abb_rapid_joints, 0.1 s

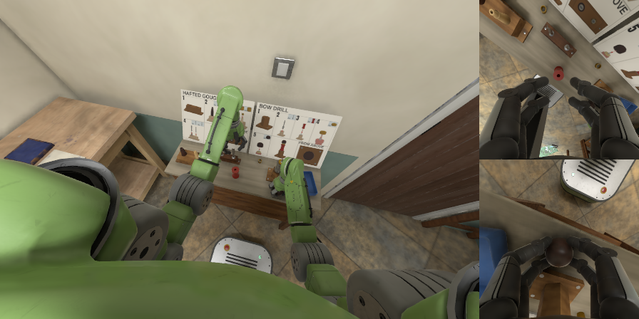R joints -14 -16 42 70 140 118 40, 440 -111 14, 0 0 -100, -40 91 0, 20, tips 19 -17 146, 18 19 145, -18 18 145, -18 -18 145. L joints -7 -12 83 45 70 -160 -155, 503 147 235, 0 1 -100, 61 -79 -1, 32, tips 18 24 147, 18 -24 147, -18 -24 147, -18 24 147. Torso joints 801. Base. Camera 100 17 813, 51 13 -85, 24 -97 0
T_ROB_R: MoveAbsJ [-13.6,-15.6,41.7,70.0,140.0,118.3,39.9], vmax, fine, tool0;
T_ROB_R: g_MoveTo 20.2;
T_ROB_R: Set_thumb [19.5,-17.4,145.8];
T_ROB_R: Set_index [18.4,18.8,145.3];
T_ROB_R: Set_middle [-18.4,18.4,145.3];
T_ROB_R: Set_ring [-18.4,-18.0,145.1];
T_ROB_L: MoveAbsJ [-7.0,-11.7,83.0,45.5,69.9,-159.7,-155.3], vmax, fine, tool0;
T_ROB_L: g_MoveTo 32.1;
T_ROB_L: Set_thumb [18.4,24.1,147.0];
T_ROB_L: Set_index [18.4,-24.1,146.6];
T_ROB_L: Set_middle [-18.4,-24.1,146.6];
T_ROB_L: Set_ring [-18.4,24.0,146.6];
Set_torso [800.5];
Set_base [0.0,0.0,0.0];

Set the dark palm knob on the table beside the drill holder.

T_ROB_R: MoveAbsJ [-13.6,-15.6,41.6,70.0,140.2,118.1,39.9], vmax, fine, tool0;
T_ROB_R: g_MoveTo 6.0;
T_ROB_R: Set_thumb [19.0,-13.9,144.3];
T_ROB_R: Set_index [18.9,12.8,143.3];
T_ROB_R: Set_middle [-17.9,12.4,143.3];
T_ROB_R: Set_ring [-17.9,-12.5,143.1];
T_ROB_L: MoveAbsJ [-7.0,-11.6,82.9,45.4,69.9,-159.7,-155.3], vmax, fine, tool0;
T_ROB_L: g_MoveTo 32.5;
T_ROB_L: Set_thumb [18.4,24.3,147.0];
T_ROB_L: Set_index [18.4,-24.4,146.7];
T_ROB_L: Set_middle [-18.4,-24.4,146.7];
T_ROB_L: Set_ring [-18.4,24.3,146.7];
